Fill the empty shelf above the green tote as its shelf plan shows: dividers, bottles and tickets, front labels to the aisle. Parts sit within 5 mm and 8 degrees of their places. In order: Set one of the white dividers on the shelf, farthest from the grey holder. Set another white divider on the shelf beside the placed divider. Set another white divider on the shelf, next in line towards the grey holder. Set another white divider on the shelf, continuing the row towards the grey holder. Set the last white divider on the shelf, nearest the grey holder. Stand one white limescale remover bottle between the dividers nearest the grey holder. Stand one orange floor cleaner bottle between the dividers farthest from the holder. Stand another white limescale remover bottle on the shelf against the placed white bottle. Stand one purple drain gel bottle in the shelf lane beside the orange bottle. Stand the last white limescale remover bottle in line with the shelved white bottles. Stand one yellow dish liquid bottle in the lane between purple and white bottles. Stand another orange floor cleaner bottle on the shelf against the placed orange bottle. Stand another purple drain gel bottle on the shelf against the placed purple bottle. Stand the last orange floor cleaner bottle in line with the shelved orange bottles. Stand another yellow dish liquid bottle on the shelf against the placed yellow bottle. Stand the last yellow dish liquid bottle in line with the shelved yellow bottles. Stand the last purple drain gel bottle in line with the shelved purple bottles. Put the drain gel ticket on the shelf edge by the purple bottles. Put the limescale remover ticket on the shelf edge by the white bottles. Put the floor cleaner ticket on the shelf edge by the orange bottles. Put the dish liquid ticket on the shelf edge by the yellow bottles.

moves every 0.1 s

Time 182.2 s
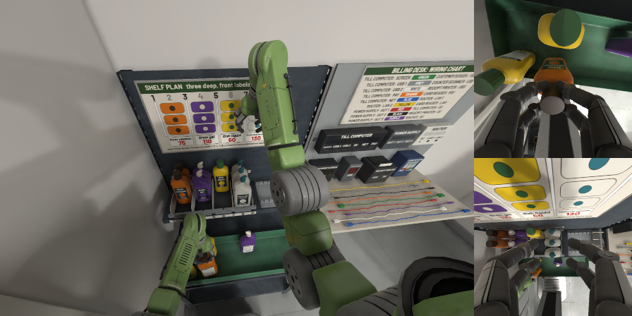C541 R512577384490591539599506511045t518470647i518530646m482530647r482470647e532571303 L461708314504599486597500525006t519510645i518487646m482487645r482512645e451630247

L502443509498481498500
L503443514496472497500
L502448516494467496500
L501454517494467496500
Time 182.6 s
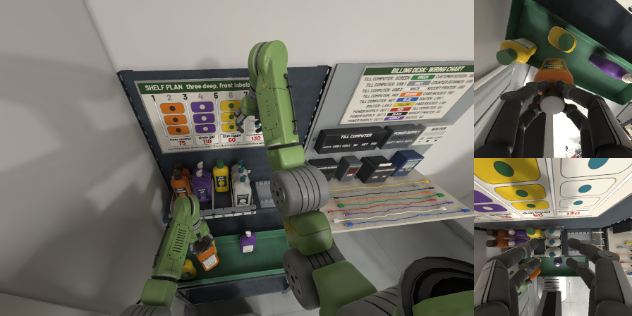C541 R512577385490591539599506511045t518470647i518530646m482530647r482470647e532571304 L462686320513598485582498558006t519510645i518487646m482487645r482512645e450623252

L501459518493467497500
L500462518493467498500
L499464518493467499500
L498466518492467499500
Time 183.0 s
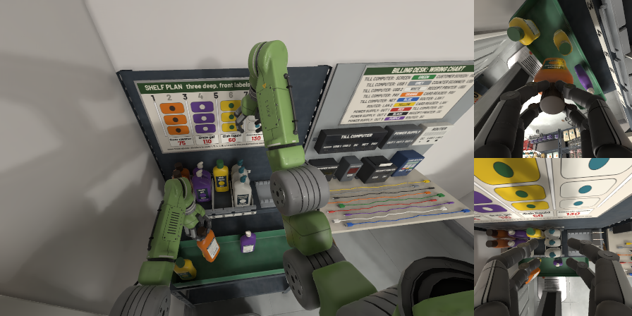C541 R512577384490591539599506511045t518470647i518530646m482530647r482470647e532571303 L462670327523596485545503589006t519510645i518487646m482487645r482512645e449618259

L497467519492467500500
L495469519492468501500
L494470519492468501500
L493471519492468501500
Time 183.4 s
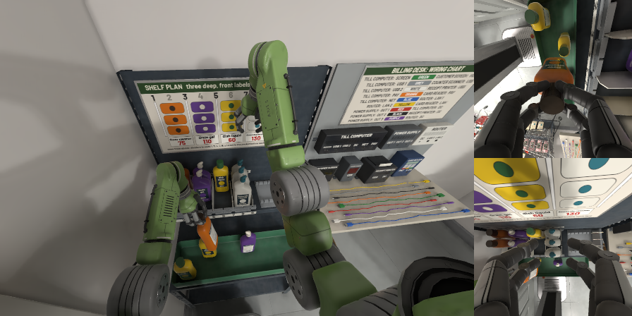C541 R512577384490591539599506511045t518470647i518530646m482530647r482470647e532571303 L460658336529595486499515599006t519510645i518488646m482487646r482512645e447613268

L492472518492469502500
L491471518492469503500i501531481m501530483r501471484
L491471518491469503500
L490472518491468503500
